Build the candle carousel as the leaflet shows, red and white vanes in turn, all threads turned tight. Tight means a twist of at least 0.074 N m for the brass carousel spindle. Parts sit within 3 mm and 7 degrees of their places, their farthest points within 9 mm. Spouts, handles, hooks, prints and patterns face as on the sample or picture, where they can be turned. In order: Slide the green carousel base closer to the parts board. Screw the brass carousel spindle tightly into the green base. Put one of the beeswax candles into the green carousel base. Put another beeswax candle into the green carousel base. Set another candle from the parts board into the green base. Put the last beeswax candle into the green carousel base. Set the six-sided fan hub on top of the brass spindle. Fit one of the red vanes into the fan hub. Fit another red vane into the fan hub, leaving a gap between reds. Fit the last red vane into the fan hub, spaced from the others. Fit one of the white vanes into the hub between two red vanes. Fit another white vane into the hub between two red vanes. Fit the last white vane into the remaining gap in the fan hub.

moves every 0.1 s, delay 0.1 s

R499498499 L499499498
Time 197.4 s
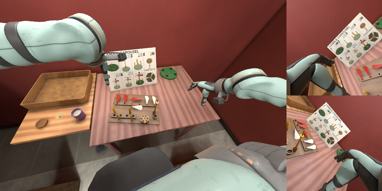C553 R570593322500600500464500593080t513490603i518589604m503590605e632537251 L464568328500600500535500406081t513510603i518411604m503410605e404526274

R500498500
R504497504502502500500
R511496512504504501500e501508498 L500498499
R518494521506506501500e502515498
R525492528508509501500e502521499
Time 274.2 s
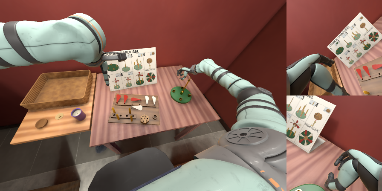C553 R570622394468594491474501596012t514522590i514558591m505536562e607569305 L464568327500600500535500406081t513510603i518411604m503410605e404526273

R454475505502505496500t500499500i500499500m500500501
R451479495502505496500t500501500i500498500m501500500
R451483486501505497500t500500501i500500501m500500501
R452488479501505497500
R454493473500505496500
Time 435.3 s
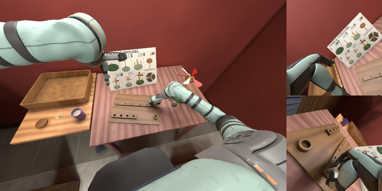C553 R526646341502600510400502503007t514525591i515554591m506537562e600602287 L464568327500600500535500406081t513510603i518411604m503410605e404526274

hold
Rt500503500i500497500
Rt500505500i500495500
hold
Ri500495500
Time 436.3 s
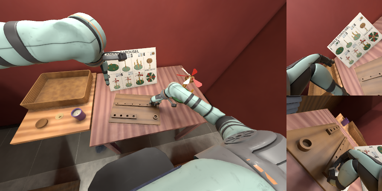C553 R526646341502600510400502503000t514530591i516546592m506537562e600602287 L464568327500600500535500406081t513510603i518411604m503410605e404526274

Rt501505496i501495496m500500497
hold
Rt500506498i501495498m500500497
hold
Rm500500497
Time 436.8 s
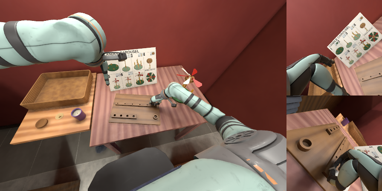C553 R526646341502600510400502503000t515531590i516546592m506537558e600602287 L464568327500600500535500406081t513510603i518411604m503410605e404526274

Ri501494497
R500497499
R499491501m500500498
R498484504501501500500
R496477510501505500500
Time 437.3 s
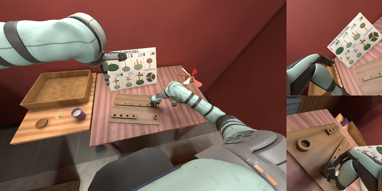C553 R526643342502599510400502504000t514531590i516545592m506537555e600600289 L464568327500600500535500406081t513510603i518411604m503410605e404526274

R493471517500510500500t501505498m500501498
R494466521500515500500
R495464522501518500500e495489517
R499463522501518500500e495489516
R503463522501518500500
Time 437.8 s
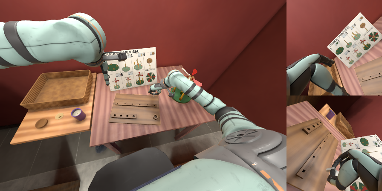C553 R524625354505599509405502531000t514531590i516545592m506538553e598594297 L464568327500600500535500406081t513510603i518411604m503410605e404526274

R506463520501518500500
R510463519500519500500
R515463518500519500500
R519465516501518500500
R523467513501518499500
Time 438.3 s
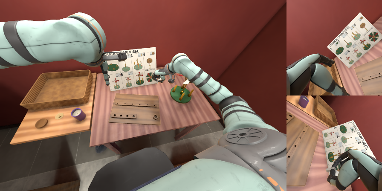C553 R531606365508599508421502562000t514531590i516545592m506538553e601582304 L464568327500600500535500406081t513510603i518411604m503410605e404525274

R527469512500518499500e509481503
R530472509500518500500
R533475507501519499500
R535478505501519499500
R537481503500518499500
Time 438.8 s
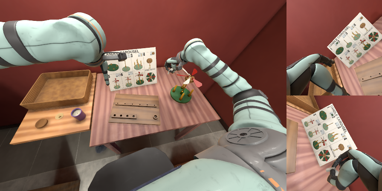C553 R548592370511599505448502585000t514531590i516545592m506538553e609571302 L464568327500600500535500406081t513510603i518411604m503410605e404525274

R539485501500518499500
R541489500500518499500e515486486
R541492499500518499500e514489485
R541496497500518499500e514489484
R541502496500519499500e514492482
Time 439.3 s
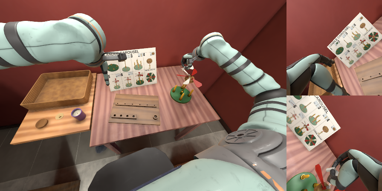C553 R571588371513599500479502598000t514531590i516545592m506538553e618562294 L464568327500600500535500406081t513510603i518411604m503410605e404526274

R540507496500519499500
R534515495500518499500
R526521495500518499500
R515520496500516498500
R506516498500513498500
